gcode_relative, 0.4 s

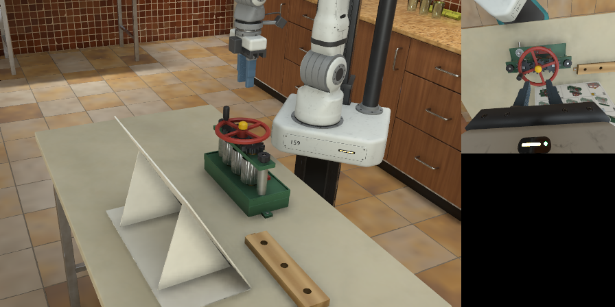R 371 -154 326, -1 0 -100, 70 71 -1, 32. Base. Camera 1589 195 776, -84 -26 -47, -32 95 4

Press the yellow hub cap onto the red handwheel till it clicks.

M2
